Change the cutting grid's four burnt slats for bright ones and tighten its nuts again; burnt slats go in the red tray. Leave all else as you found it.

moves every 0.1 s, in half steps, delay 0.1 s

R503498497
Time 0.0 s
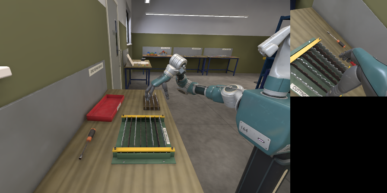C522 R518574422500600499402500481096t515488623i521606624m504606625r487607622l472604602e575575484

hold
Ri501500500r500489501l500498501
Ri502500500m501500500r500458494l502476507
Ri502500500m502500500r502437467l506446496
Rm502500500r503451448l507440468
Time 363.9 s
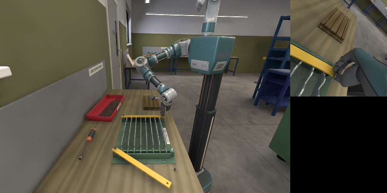C522 R536624466500600499523501597001t515538624i524553625m506555625r490540562l479539556e495540503

R502500501498610501500t502514495i499494498r500500497l500500498e500504585
R502498501498610501500r500500497l500500498
R504498501498610501500i499495498l500501498
R504500501498610501500r500501498l500501498
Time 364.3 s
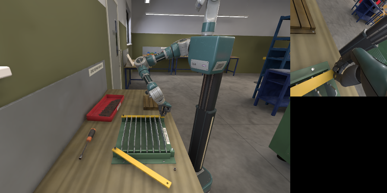C522 R536623466499600500587500549000t515539624i524552625m505554625r491540559l479539553e496541523

R504500501498610501500e523492606
R504498501496610501500
R506498500496610501500r499501499l500501499
R506498500496606501500
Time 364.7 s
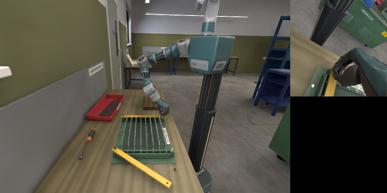C522 R536623466499600501595501470000t515539624i524552625m505554625r491541557l479540552e502540545

R506498498498602501500
R506498498498592501500r500502499l500501500e545502568
R506498498496582501500
R506498498496576501500
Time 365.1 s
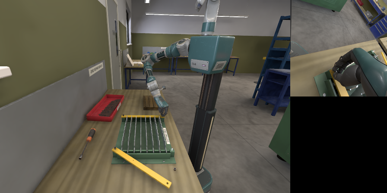C522 R536623466500600501545500411000t515539624i524552625m505554625r490543556l478542551e511540559

R507498496498574501500
R507498496501578502500
R507498496499584502500
R505498494499592502500
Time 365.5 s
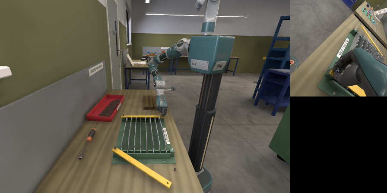C522 R536623466500600501487501401000t515539624i524552625m505554625r490543556l478542551e524548566

R505498494499602502500
R503498495499608502500
R503498495499610502500
R500498494499608504500
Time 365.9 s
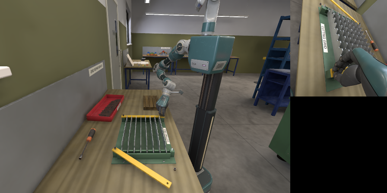C522 R536623466501600500421501439000t515539624i524552625m505554625r490543556l478542551e543567563

R501498496499604504500e598590429
R501498496501596502500
R499498496501586502500
R499498498501562502500
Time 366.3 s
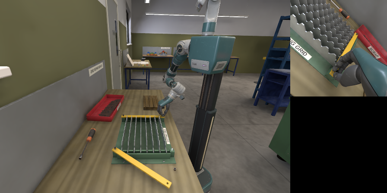C522 R535623466500600499400500506000t515539624i524552625m505553625r490543556l478542551e563583548

R499498498502530499500
R499498498502508499500
hold
hold
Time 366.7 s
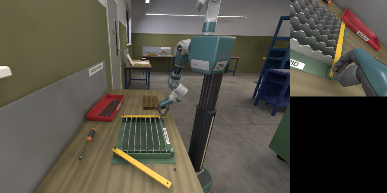C522 R535623466500600500402500520000t515539624i524552625m505553625r490543556l478542551e566586544

R502500499500500500500
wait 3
R499498498t500508497i499497499m500496498
R499498498502498499500t500501500i500499500m500499500
Rt500499500i500501500m500501500
